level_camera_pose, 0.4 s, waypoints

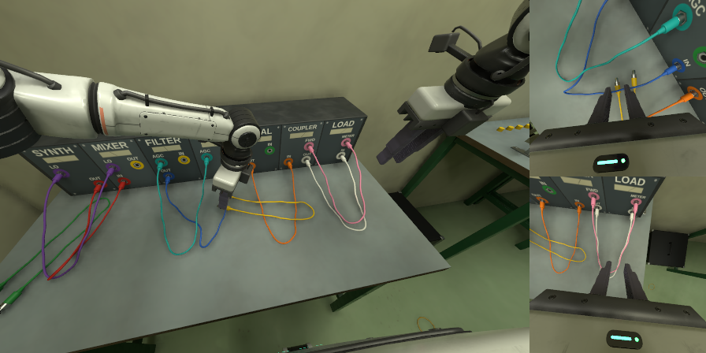R 293 257 320, -4 96 29, 99 0 14, 30. L -117 422 323, -28 96 7, 23 0 97, 30. Base. Head -8 45. Camera 473, 0 71 71, 100 0 0
R573564330496596529599500514030 L471605331472596507523500597030 B500500500 E500500

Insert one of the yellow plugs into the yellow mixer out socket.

L477609329472596507524500597030
